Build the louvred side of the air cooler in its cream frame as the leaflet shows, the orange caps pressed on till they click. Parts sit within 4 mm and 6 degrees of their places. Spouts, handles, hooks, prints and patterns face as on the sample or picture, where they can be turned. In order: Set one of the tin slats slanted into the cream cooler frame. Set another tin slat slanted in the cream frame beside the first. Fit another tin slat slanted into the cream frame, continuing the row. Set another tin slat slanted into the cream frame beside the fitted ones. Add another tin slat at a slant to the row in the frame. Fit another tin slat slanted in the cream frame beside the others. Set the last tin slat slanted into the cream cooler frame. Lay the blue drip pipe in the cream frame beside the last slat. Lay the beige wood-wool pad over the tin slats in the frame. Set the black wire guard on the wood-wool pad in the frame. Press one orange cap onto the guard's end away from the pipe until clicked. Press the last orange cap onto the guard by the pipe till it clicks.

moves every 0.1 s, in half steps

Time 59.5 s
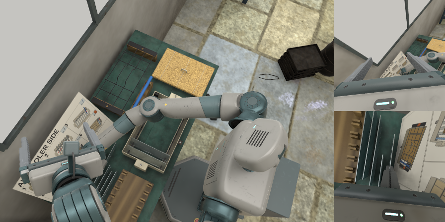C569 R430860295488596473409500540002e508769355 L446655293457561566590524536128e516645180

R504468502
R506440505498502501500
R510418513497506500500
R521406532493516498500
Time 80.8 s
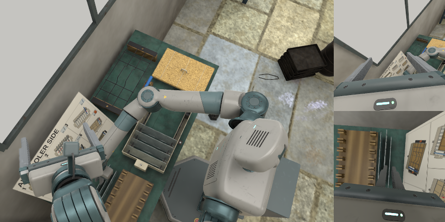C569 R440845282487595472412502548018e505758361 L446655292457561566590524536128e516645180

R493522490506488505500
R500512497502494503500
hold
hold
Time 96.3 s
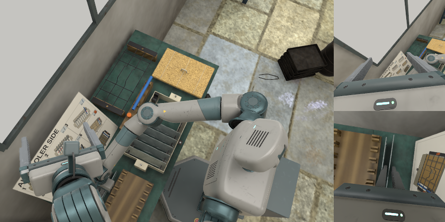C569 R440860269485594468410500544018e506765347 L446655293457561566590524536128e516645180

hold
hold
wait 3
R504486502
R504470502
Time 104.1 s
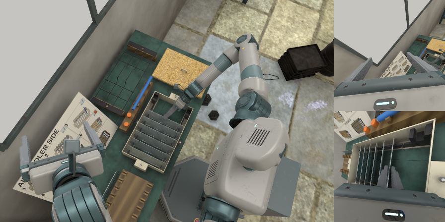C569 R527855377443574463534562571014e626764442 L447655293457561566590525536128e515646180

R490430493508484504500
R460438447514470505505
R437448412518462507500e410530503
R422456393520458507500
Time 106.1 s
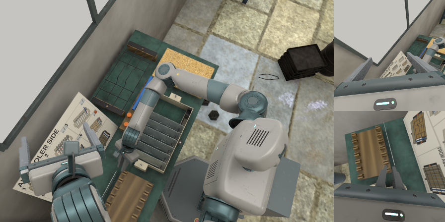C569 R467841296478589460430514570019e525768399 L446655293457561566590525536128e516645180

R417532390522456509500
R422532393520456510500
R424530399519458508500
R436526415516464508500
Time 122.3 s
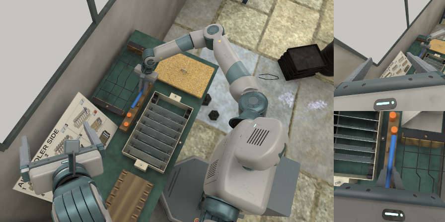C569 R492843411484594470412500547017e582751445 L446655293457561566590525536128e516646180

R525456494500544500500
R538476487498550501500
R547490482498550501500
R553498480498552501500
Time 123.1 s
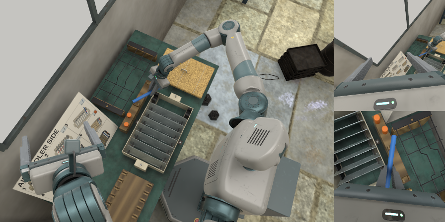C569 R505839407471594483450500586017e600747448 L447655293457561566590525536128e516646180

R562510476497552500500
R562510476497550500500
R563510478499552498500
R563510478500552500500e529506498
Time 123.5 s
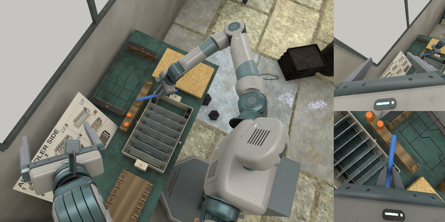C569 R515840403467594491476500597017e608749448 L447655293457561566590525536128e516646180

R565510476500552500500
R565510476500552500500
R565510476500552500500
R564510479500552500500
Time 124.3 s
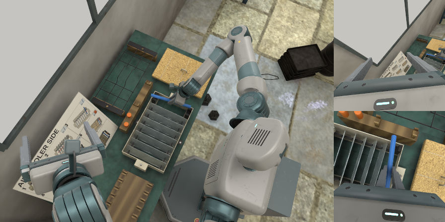C569 R534845397467594510532500595017e614755446 L447655293457561566590525536128e515646180

R516520495500526500500
R506514498
hold
hold
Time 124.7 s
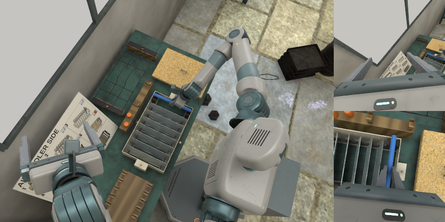C569 R536848397469594514542501591017e613758445 L446655293457561566590525536128e515646180

hold
hold
R503502498502502499500
R503510498
R502520496
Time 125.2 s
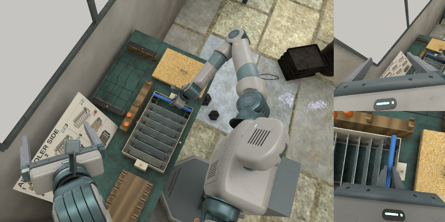C569 R536849397469594515543500590017e612759445 L447655293457561566590525536128e515646180

R500528497
R500532497
R502534499
R503532500e490510497
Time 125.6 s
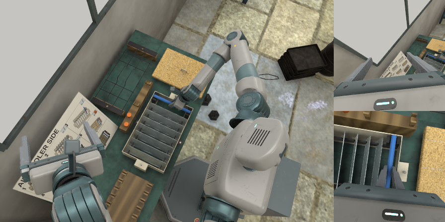C569 R536854397470594515543500590017e611762444 L446655293457561566590525536128e515646180

R503526498
R503516498
hold
R502502499
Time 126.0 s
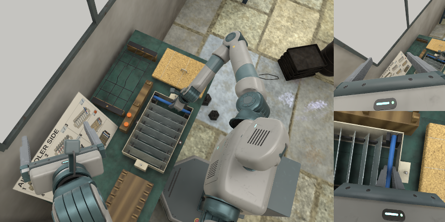C569 R536857397470594515543500590017e611763444 L447655293457561566590525536128e515646180

hold
hold
hold
R502498499500500500510
R500498497500500500504
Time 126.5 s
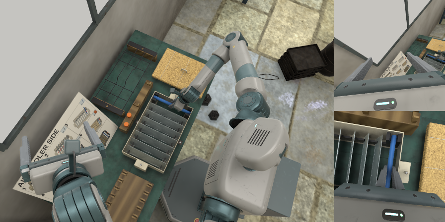C569 R536857397470594515543500590018e611763444 L447655293457561566590525536128e515646180

hold
hold
R503492498
R505480496
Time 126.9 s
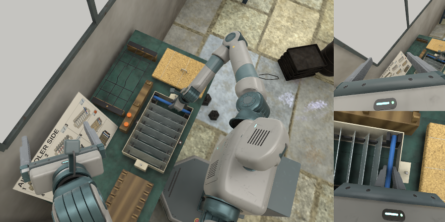C569 R536857397470594515543500590021e610763444 L447655293457561566590525536128e515646180

R508458497
R511432494
R506412505
R493400520
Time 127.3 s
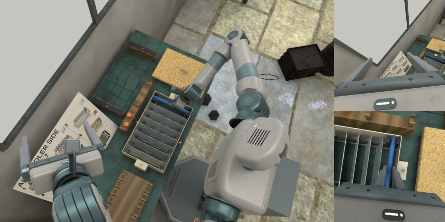C569 R537849396469594515543500590021e613759445 L447655293457561566590525536128e515646180

R476394541
R462392559
R453392570
R450394577499500498500e514434512
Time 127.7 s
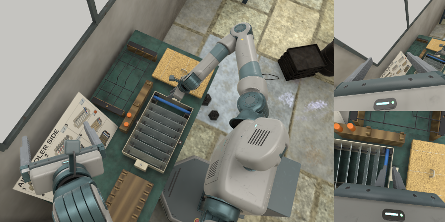C569 R532832404470594515543500590021e616749448 L447655293457561566590525536128e515646180

R458398587
R475408596
R505432606
R539464611
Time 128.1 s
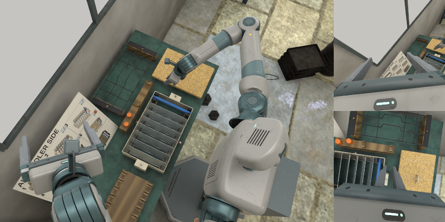C569 R527817420471594514543500590021e621739448 L446655293457561566590525536128e516646180

R567496610
R587522602
R597538595500500500500
R602544589
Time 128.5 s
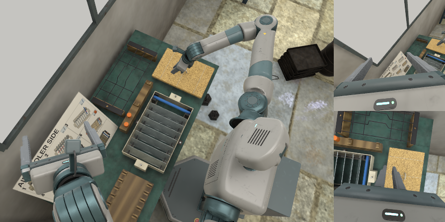C569 R538819437470594514543500590021e639733445 L447655293457561566590525536128e516646180

R599546585
R594544579
R580536567
R562526549
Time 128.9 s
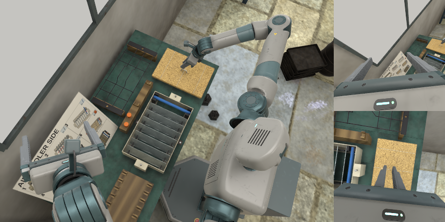C569 R553826450471595514543500590021e651727441 L447655293457561566590525536128e515646180

R540514530
R521506514
hold
hold
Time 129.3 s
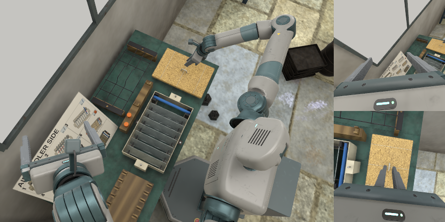C569 R558829454470595514543500590021e653725439 L447655294457561566590525536128e515646180

R502498499
hold
hold
R500508497e500516500 L504508495e498510501
R500522497e500532500 L502524496e498524501
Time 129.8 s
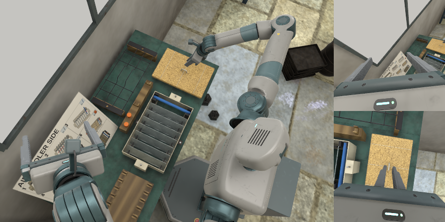C569 R558829454471595514543500590021e653725439 L447656294457561566590525536128e515646180

R500538497e498546501 L502540496e498540501
R500540497e498548501 L500542497e497544502
R500532497e498538501 L502534496e497536502
hold
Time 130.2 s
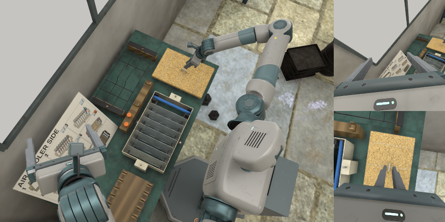C569 R558836454471595514543500590021e653732439 L447662294457561566590525536128e515652180

hold
hold
hold
L501498494
hold
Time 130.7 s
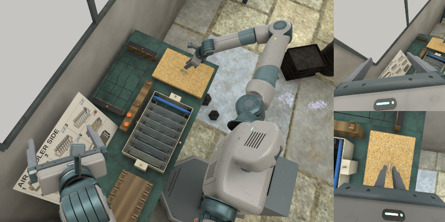C569 R558836454471595514543500590021e654733439 L447662293457561566590525536128e515653180

R500500497500498500511
R502506496
R502516496
R503524498
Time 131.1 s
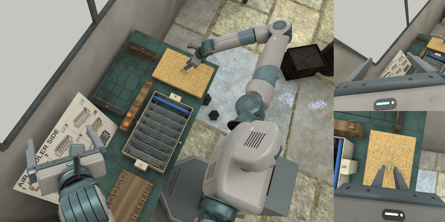C569 R558837454470595513542500591032e653733439 L447662293457561566590525536128e515653180

R503526498
R500518497
hold
hold
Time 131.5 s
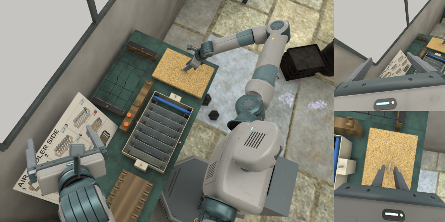C569 R558841454470595513542500591032e652734440 L447662293457561566590525536128e515653180

hold
hold
R500506500
R497514502502502499500
R494528505
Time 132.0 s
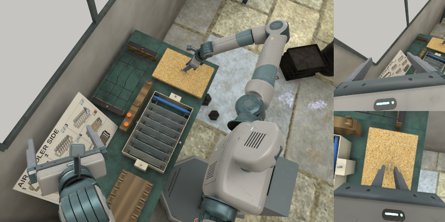C569 R558842454471595514543500590032e651735440 L447662293457561566590525536128e515653180

R489536506
R489542506
R486542505
R489536506
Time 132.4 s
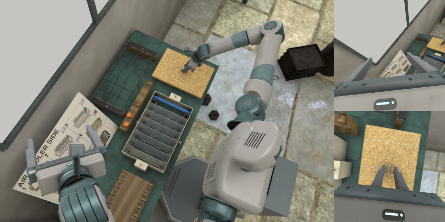C569 R556849456471595514543500590032e647738442 L447662293457561566590525536128e515653180

R491530502
hold
hold
R500500497
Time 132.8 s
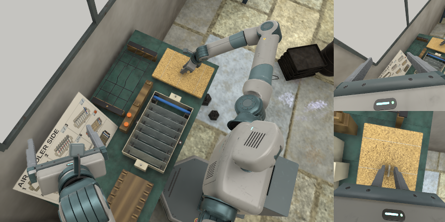C569 R555853456471595514543500590032e644740443 L447662293457561566590525536128e515653180

R500498497500500500468
hold
hold
hold
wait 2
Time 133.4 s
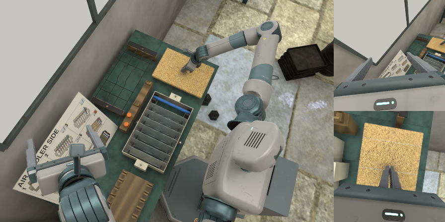C569 R555853456471595514543500590007e644740443 L447662293457561566590525536128e515653180

R502484499
R502468499
R500442497
R501420494
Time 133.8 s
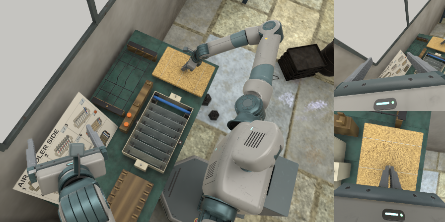C569 R555848456471595514543500590007e646738443 L447662294457561566590525536128e515653180

R494404485501496502500
R484402472501490502500
R461424442500476500500
R442450413500464500500
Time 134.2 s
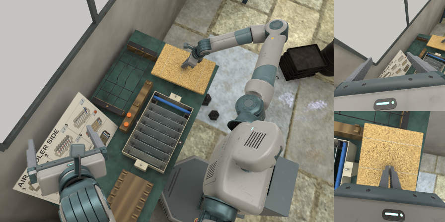C569 R552834451470595512536499593007e650735441 L447662293457561566590525536128e515653180

R427472390500456500500
R421484382500452500500
R420488377500452500500
R422490376500450500500
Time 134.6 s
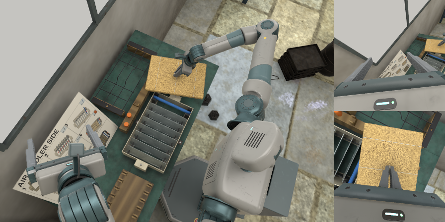C569 R539831433468595505511499599007e641739444 L446662294457561566590525536128e515653180

R423490375500450500500
R428490374498450501500e407540520
R434490372498450501500e399536516
R440490370500450500500e398534514
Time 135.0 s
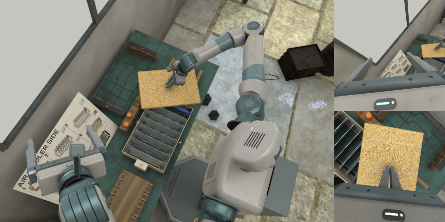C569 R527830413468595495483499599007e627746447 L447662293457561566590525536128e515653180

R449490366500450500500e394534509
R458490364499450498500e391534505
R465490361499450498500e390536500
R473490358500452500500e386534495
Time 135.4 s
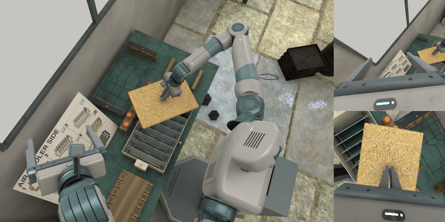C569 R520829392472595487457500590007e610751449 L447662293457561566590525536128e515653180

R477490357500452500500
R479490356498450501500
R481490354497450500500
R482492356499450498500
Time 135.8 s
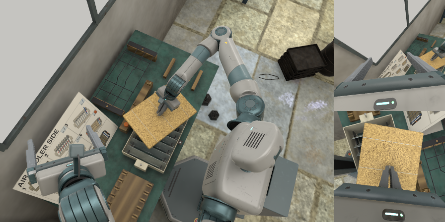C569 R516828369476595479434500575007e591757447 L447662293457561566590525536128e515653180

R482498363500450500500e366530461
R486510375500452500500e376526458
R490534407498454501500
R497556440498458501500
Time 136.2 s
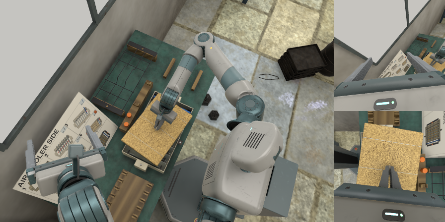C569 R514831350483595474416500555007e571762440 L446662293457561566590524536128e516653180

R501562472498466501500
R504554489500476500500
R504534499
R503514500500494500500
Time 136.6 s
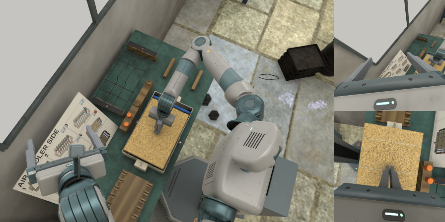C569 R514839348486595472410500544007e569767438 L447662293457561566590525536128e516653180

R502504499
hold
hold
hold
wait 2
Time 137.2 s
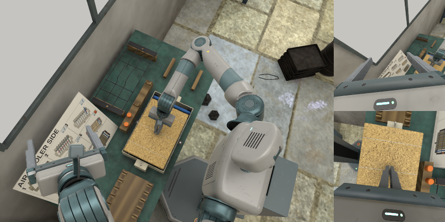C569 R514840348487595471410500543007e569767438 L446662293457561566590525536128e516653180

R503498500
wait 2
R504502502
R505508504498500501500
R504520505
R502532503
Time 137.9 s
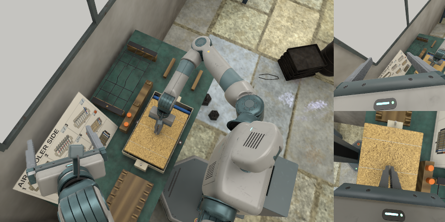C569 R514841348486595471410500543007e570768438 L446662293457561566590525536128e516653180

R501536502
R502536499
R502524499
R502512499501500502500
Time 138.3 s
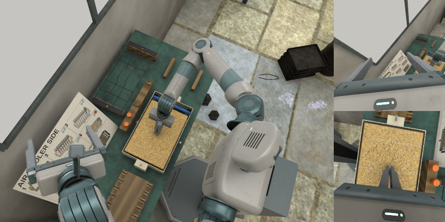C569 R514847349486595471410500543007e571771437 L446662293457561566590525536128e516653180

hold
hold
hold
R502498499500500500516
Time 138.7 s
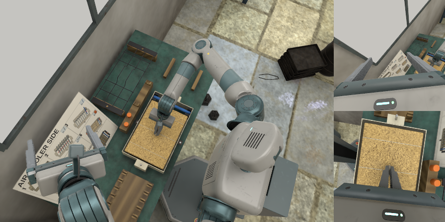C569 R514847349486595471410499543007e571771437 L447662293457561566590525536128e516653180

hold
hold
hold
R503496500
R504486502
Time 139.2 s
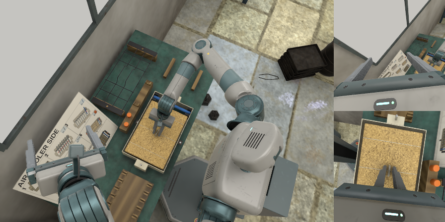C569 R514847349486595471410500543023e571771437 L446662293457561566590525536128e516653180

R504472505
R504446512
R500430523e507450520
R484436552e519440526
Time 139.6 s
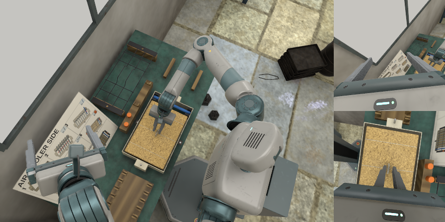C569 R514839351486595471410499543023e572767439 L446662293457561566590525536128e516653180

R464458582500500500540
R447480610498500501540
R440492623497500500540
R436496628498500501524
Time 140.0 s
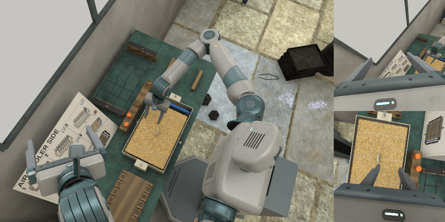C569 R506836368486594470410500543082e578760443 L447662293457561566590525536128e515653180

R436498628
R436498628
R436496628
R436496628500500500500
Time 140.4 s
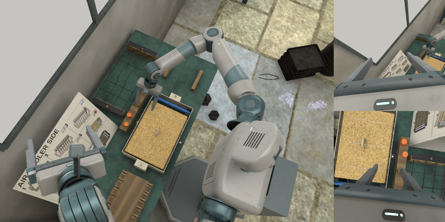C569 R496836388486594470410500543085e581757445 L447662293457561566590525536128e516653180

R435498626498500501500
R435498626e472496493
R435500626e466494491
R436498628
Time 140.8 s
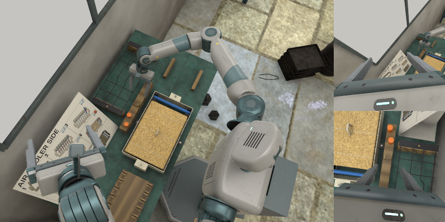C569 R485836409486594468410501543085e578756444 L447662293457561566590525536128e516653180

R435498626501500502500
R435496626
R437496625
R440498620501500502500
